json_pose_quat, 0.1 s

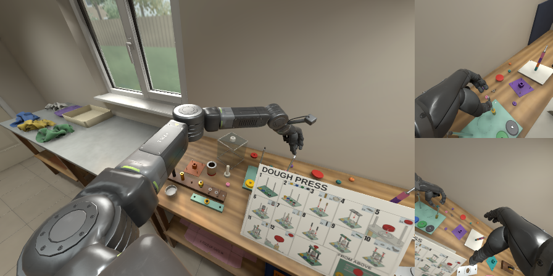R 588 -178 497, 0 0 -100, 96 26 0, 96, tips 15 -12 123, 21 106 124, 4 106 125, -13 107 122, -28 104 102. L 660 54 244, 0 -42 -91, -100 9 -4, 29, tips 15 -25 124, 23 -68 126, 6 -69 125, -10 -41 65, -21 -39 59. Base. Head 40 36. Camera 64 55 644, 61 52 -59, 64 -77 -1
{"right": {"position": [0.588, -0.178, 0.497], "rotation": [0.001, 0.607, 0.795, -0.001], "gripper": 0.096, "thumb": [0.015, -0.012, 0.123], "index": [0.021, 0.106, 0.124], "middle": [0.004, 0.106, 0.125], "ring": [-0.013, 0.107, 0.122], "little": [-0.028, 0.104, 0.102]}, "left": {"position": [0.660, 0.054, 0.244], "rotation": [0.144, 0.657, -0.723, 0.160], "gripper": 0.029, "thumb": [0.015, -0.025, 0.124], "index": [0.023, -0.068, 0.126], "middle": [0.006, -0.069, 0.125], "ring": [-0.010, -0.041, 0.065], "little": [-0.021, -0.039, 0.059]}, "base": [0.000, 0.000, 0.000], "head": [0.697, 0.630]}

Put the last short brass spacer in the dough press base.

{"right": {"position": [0.587, -0.178, 0.497]}, "left": {"position": [0.634, 0.086, 0.257], "rotation": [0.134, 0.642, -0.741, 0.145], "ring": [-0.010, -0.041, 0.066]}, "head": [0.696, 0.629]}
